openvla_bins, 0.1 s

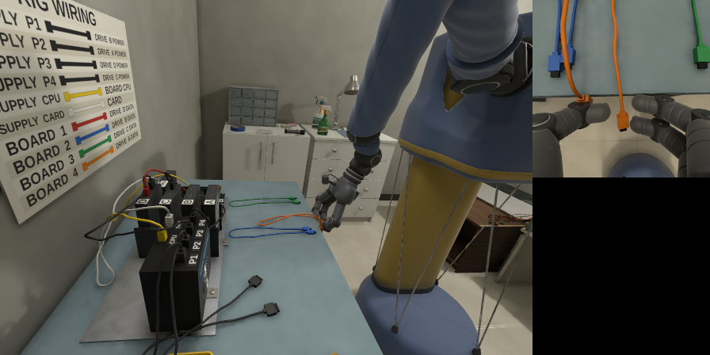R 179 152 793, -47 82 31, -3 -37 93, 24, tips 0 -25 159, 15 22 160, -15 22 160. Base. Camera 1231, 7 -91 -41

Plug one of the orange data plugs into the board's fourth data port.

128 128 128 128 128 128 40 128 128 128 128 128 128 128 128 128 128 128 128
